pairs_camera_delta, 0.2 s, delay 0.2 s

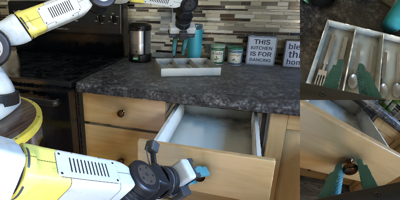R 127 198 772, 60 13 79, 68 -59 -42, 31. L 130 -222 1351, -6 65 76, 99 -3 10, 30. Camera 484, 1 -94 -33

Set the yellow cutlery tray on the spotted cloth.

R: position x=+28 y=-32 z=+91 rotation rx=+0.2 ry=-0.2 rz=-0.1 grip=-31 | L: position x=+6 y=-30 z=-70 rotation rx=-0.1 ry=-0.1 rz=+0.1
